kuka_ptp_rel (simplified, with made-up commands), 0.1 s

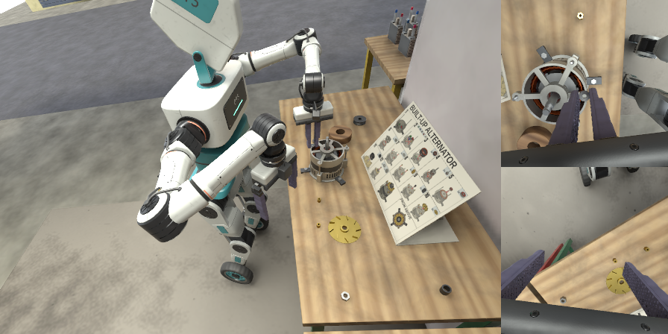R joints 117 68 -94 119 -70 103 -103, 359 -300 248, 0 0 -100, 40 91 0, 128. L joints 103 19 -94 101 -77 89 14, 408 34 175, -1 1 -100, -92 -39 1, 17. Torso joints 397. Base. Camera 521 -756 887, -32 63 -71, 94 29 -16

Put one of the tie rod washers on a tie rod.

R: PTP_REL {A1 0.03, A2 -0.04, A3 0.02, A4 0.05, A5 0.04, A6 0.02, A7 0.09}
L: PTP_REL {A1 -0.80, A2 -2.29, A3 -0.39, A4 -3.26, A5 -0.60, A6 -0.39, A7 -1.02}
L: GRIP(0.4)
